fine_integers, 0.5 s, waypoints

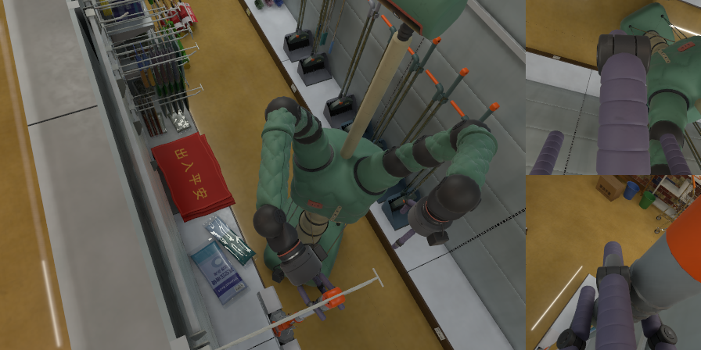R 676 45 659, 44 81 -39, 62 4 78, 44. L 430 182 663, 0 0 -100, 0 -100 0, 102. Camera 871 -97 1564, -44 -12 -89, -36 93 5
67598,4482,65861,-13066,-22354,-17169,4360,43039,18190,66303,31414,-1,-27,10200

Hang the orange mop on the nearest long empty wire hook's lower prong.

67651,4515,66017,-13050,-22172,-17283,3404,43090,18191,66295,31416,-6,-10,10200
